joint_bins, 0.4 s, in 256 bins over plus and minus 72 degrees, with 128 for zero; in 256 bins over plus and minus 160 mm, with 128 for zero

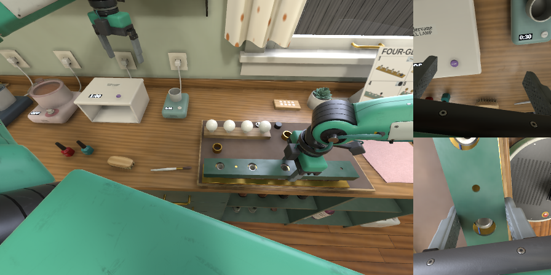R joints 125 35 -130 132 -79 59 157, 413 -149 930, 0 0 -100, -96 -30 0, 54. L joints 126 66 -109 93 105 -103 26, 555 468 1119, 0 0 -100, 0 -100 0, 110. Torso joints 584. Base. Camera 126 25 1368, 58 20 -79, 32 -95 0

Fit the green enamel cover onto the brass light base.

126 128 126 128 125 126 129 101 128 128 128 128 128 128 128 255 128 128 128 128
